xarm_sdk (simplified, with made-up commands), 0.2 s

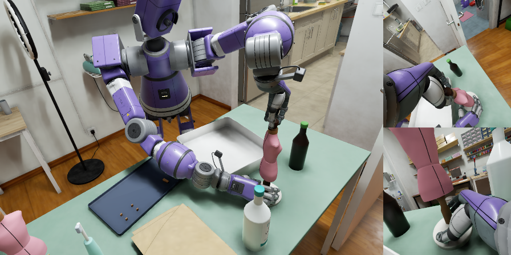R 539 299 31, -23 82 -52, 88 40 25, 64, tips 16 8 124, 21 87 125, 4 87 125, -12 87 122. L 544 296 298, 12 -13 -99, 66 -73 17, 19, tips 15 -29 124, 21 -64 125, 4 -63 125, -12 -59 122. Base. Camera 1063 21 661, -83 7 -55, 15 99 -9
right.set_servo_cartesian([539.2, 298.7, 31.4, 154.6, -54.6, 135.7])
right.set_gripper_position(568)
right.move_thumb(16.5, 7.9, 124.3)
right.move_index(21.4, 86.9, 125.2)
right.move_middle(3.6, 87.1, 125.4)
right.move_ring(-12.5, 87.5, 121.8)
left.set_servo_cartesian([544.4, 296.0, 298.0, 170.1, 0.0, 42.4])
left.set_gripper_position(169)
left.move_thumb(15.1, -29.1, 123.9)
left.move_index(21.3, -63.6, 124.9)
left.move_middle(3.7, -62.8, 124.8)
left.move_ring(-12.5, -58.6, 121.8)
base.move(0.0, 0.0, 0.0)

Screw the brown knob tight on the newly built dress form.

right.set_servo_cartesian([538.3, 297.0, 22.6, 153.9, -53.5, 136.1])
right.set_gripper_position(612)
right.move_thumb(-1.7, 3.5, 121.7)
right.move_index(21.4, 87.1, 125.2)
right.move_middle(3.6, 87.3, 125.5)
right.move_ring(-12.8, 87.7, 122.2)
left.set_servo_cartesian([545.4, 297.2, 298.0, 170.1, 0.0, 15.9])
left.set_gripper_position(38)
left.move_thumb(15.3, -36.1, 122.3)
left.move_index(21.2, -60.5, 124.2)
left.move_middle(3.8, -61.7, 124.0)
left.move_ring(-12.5, -58.5, 121.8)
